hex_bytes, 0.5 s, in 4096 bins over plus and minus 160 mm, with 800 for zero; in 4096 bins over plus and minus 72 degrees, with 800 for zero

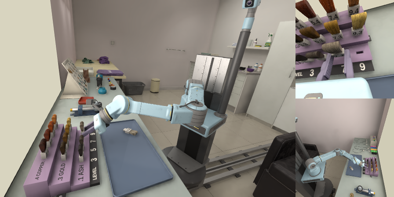R -239 367 536, -78 54 -31, -36 0 93, 28. Base. Camera 1215, 3 35 94, 100 -9 0

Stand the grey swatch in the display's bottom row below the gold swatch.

7ED7E883380A83A80BB87800800800
